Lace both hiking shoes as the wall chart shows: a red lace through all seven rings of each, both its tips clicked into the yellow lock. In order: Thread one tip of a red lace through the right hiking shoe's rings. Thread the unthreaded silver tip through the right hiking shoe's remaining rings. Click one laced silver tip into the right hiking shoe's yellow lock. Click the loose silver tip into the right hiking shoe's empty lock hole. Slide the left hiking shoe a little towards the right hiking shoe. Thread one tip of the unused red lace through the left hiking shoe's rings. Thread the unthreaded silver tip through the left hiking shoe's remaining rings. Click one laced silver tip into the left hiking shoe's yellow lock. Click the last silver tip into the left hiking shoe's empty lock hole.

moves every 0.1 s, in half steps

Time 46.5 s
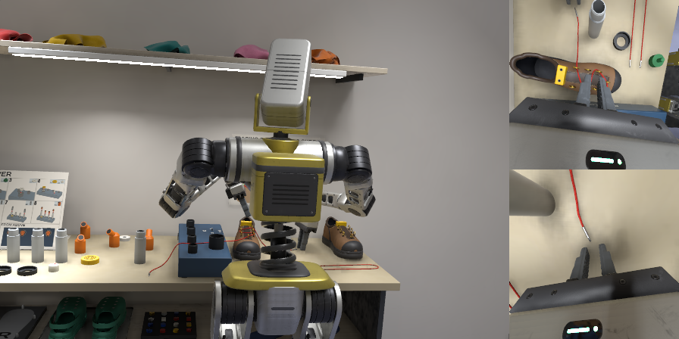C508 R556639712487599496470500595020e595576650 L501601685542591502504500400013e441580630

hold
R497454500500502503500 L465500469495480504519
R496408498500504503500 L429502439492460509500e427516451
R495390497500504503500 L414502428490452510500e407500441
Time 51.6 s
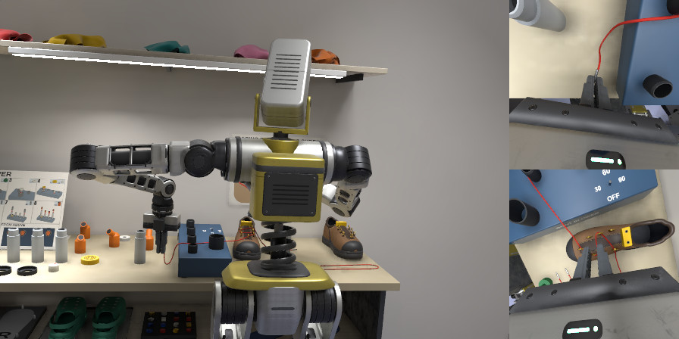C508 R503601684463593504497494600013e583577652 L431622625499600506600502491004e391547569

R509500498503500498500 L566476557512546503500
R510500497503500495500 L569474555514546502500
R510500497503500495500 L571476551514546499500
R509500498505500496500 L571474548513546497500
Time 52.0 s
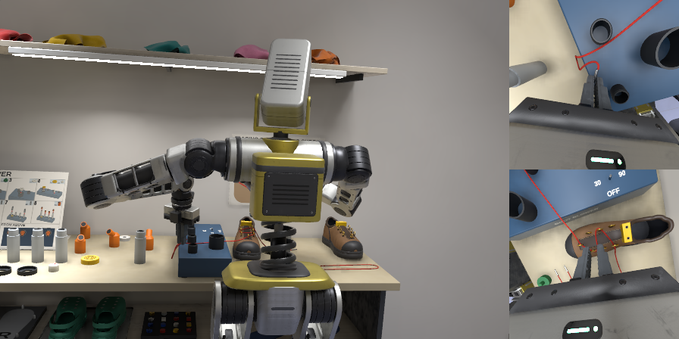C508 R505601683466594506497492600013e584577652 L446617638501599516591506458004e396567579

R509500498505500496500 L571470548513544497500
R507502497505500496500 L568466553513544497500
R507500497503500495500 L562462558512544496500
R507500497502502496500 L561470561511544494500
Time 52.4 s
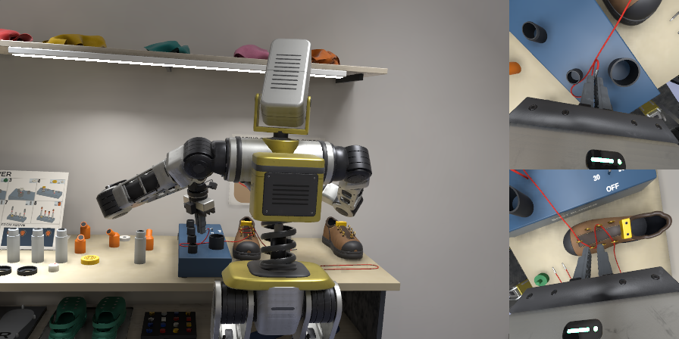C508 R507601683469595510496488599013e585576652 L463609651512596524568510427004e403576593

R507500499503502498500 L563482560511546491500
R507502499505500496500 L560492562511546491500
R506502498505500496500 L558498563511546491500
R504502499503500495500 L563498560510546490500
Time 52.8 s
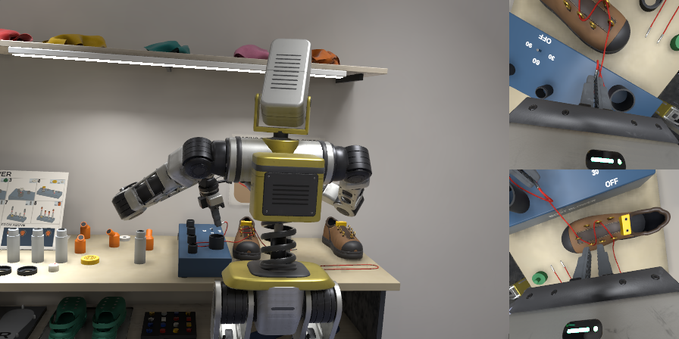C508 R508601682472595513497485599013e586576652 L476606665526593525539513409004e411579606

R504502499503500495500 L568498553508546488500
R503500498505500496500 L571500543508544488500
R502504499503500498500 L570504536507542489500
R490516497 L560512537505526493500
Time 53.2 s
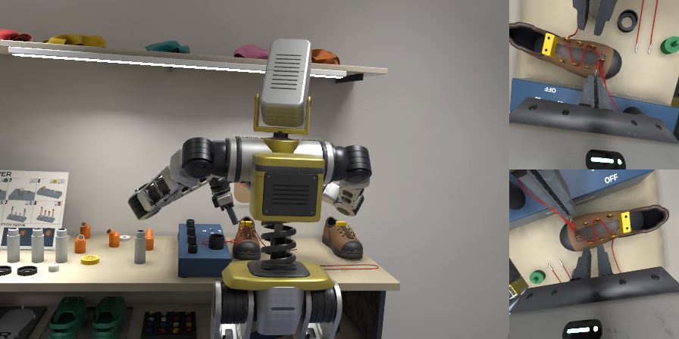C508 R509602682475595516496483598013e586576652 L492607676542589518508516402004e421580617

R481528495 L547516539503510498500
R476528496 L527512527
R479522499 L509506511
R487512500502500499500 L501502502500498500500
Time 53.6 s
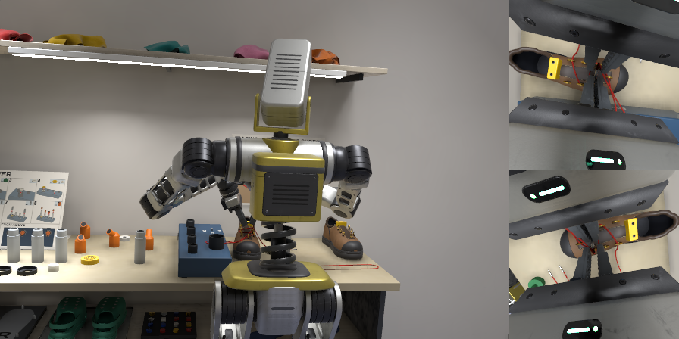C508 R505607682475595516496483598013e583578651 L498609682543588517503518402004e427581621

R497504500502500499487
hold
R500500500
hold
hold
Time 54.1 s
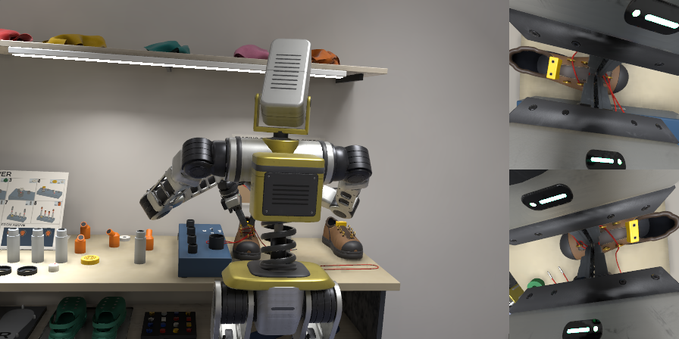C508 R504608682475596516496482598004e583578651 L498609681543588517504517402004e427581621

hold
L500500500500500500510
L500500500500500500509
hold
hold
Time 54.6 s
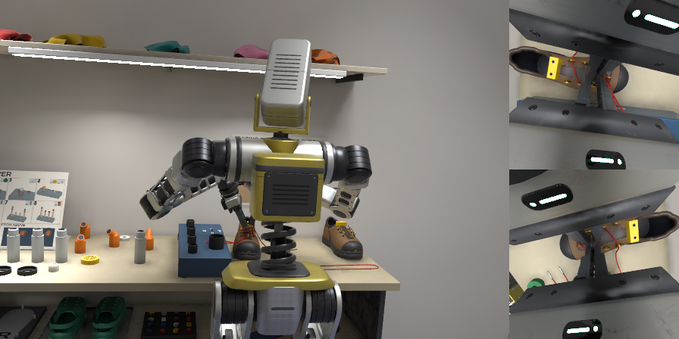C508 R504608682475596516496482598004e583578651 L498609682543588517504517402013e427581621

R500504500 L496506501499502493500
R503510500 L488518502499504480500
R503514500 L481524502500506472500
R503516500 L480526501502506468500
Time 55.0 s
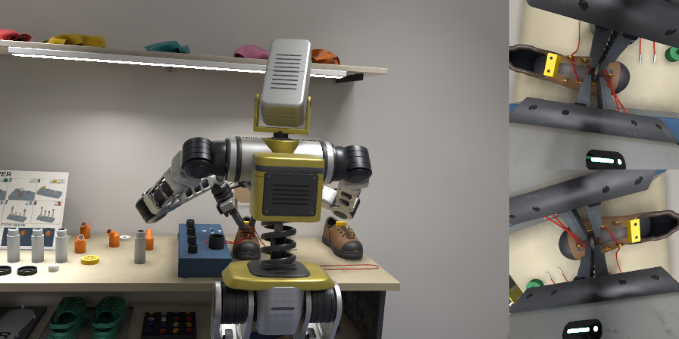C508 R504610682475595516496482598004e583579651 L496612682555582516503517402013e424584616

R503516500 L481524502501504469500
R500516500 L484524502500504472500
R497520500 L491524502502504480500
R493522501 L500526500501502492500
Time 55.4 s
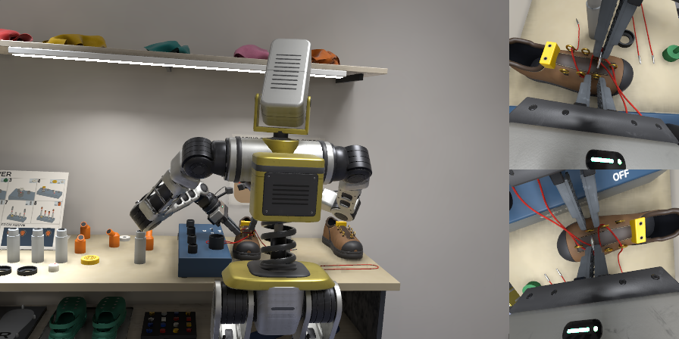C508 R504614682475596516496482598004e583580650 L493618682571569515504518402013e423588609

R493518501 L504520499
hold
R494506499
R487506500
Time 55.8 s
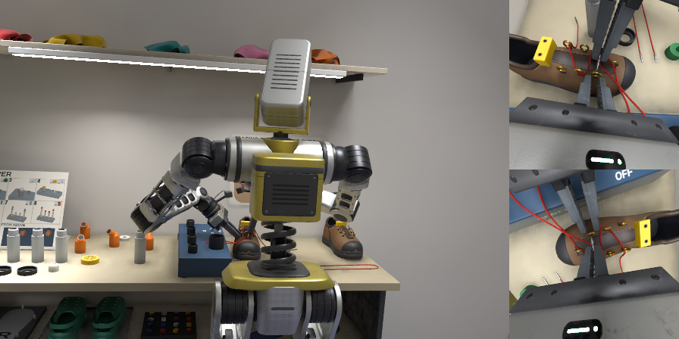C508 R503616682475596516496482598004e582581649 L493620682572568515504517402013e423589609

R480510501 L500500500
R478510502
R483508501
hold
